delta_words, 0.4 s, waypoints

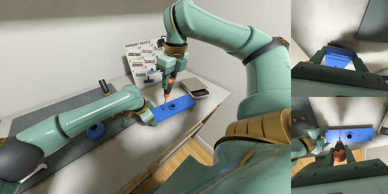R 93 239 322, 1 100 -1, 79 0 62, 31. L 27 422 284, 39 90 20, -46 0 89, 79. Base. Head -37 44. Camera 448, 0 70 72, 100 0 0

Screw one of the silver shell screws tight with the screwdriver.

R right 3 down 2 away 2 tipaway 1 cw 52 close 9 L down 1 ccw 1 close 10 B500500500
